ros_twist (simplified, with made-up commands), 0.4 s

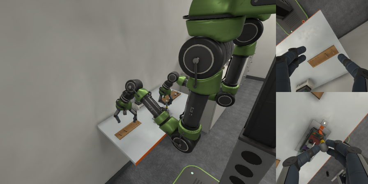R 440 -98 966, -10 -5 -99, -76 -64 10, 13, tips 0 -13 143, 12 17 146, -12 17 145. L 449 294 1060, -1 0 -100, 64 77 -1, 76, tips 0 47 145, 12 -46 147, -12 -46 147. Base. Camera -68 627 1611, 65 -56 -51, -69 -72 -9

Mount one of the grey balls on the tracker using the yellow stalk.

right_twist: {linear: {x: 0.039, y: -0.055, z: 0.042}, angular: {x: 0.01, y: -0.04, z: 0.00}}
right_gripper: {position: 0.023}
right_thumb: {thumb_x: 0.000, thumb_y: -0.016, thumb_z: 0.003}
right_index: {index_x: 0.000, index_y: 0.010, index_z: 0.000}
right_middle: {middle_x: 0.000, middle_y: 0.008, middle_z: 0.000}
left_twist: {linear: {x: -0.002, y: 0.000, z: 0.000}, angular: {x: 0.00, y: 0.00, z: 0.00}}
left_gripper: {position: 0.076}
left_thumb: {thumb_x: 0.000, thumb_y: 0.000, thumb_z: 0.000}
left_index: {index_x: 0.000, index_y: 0.000, index_z: 0.000}
left_middle: {middle_x: 0.000, middle_y: 0.000, middle_z: 0.000}
cmd_vel: {linear: {x: 0.000, y: 0.000}, angular: {z: 0.000}}
